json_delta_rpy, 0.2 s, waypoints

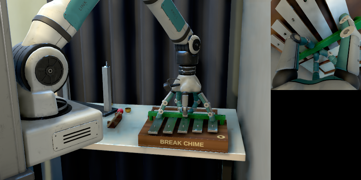R 596 -21 67, -5 -3 -100, 83 55 -5, 23, tips 0 -20 133, 92 -29 144, 10 16 133, -10 16 132, -90 -29 144. Base. Camera -286 -704 448, 66 71 -25, 73 -69 -2

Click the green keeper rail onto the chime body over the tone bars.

{"arm": {"position": {"x": -0.1, "y": -0.2, "z": 19.0}, "rotation": {"roll": 0.0, "pitch": 0.1, "yaw": -0.5}, "thumb": {"thumb_x": 0.0, "thumb_y": -0.1, "thumb_z": 0.1}, "index": {"index_x": -1.0, "index_y": 0.0, "index_z": 0.0}, "middle": {"middle_x": 0.6, "middle_y": -0.2, "middle_z": 0.0}, "ring": {"ring_x": -0.2, "ring_y": 0.1, "ring_z": 0.0}, "little": {"little_x": -0.1, "little_y": 0.0, "little_z": 0.4}}, "base": {"forward": 0.1, "left": 0.1, "turn_left": 0.0}}
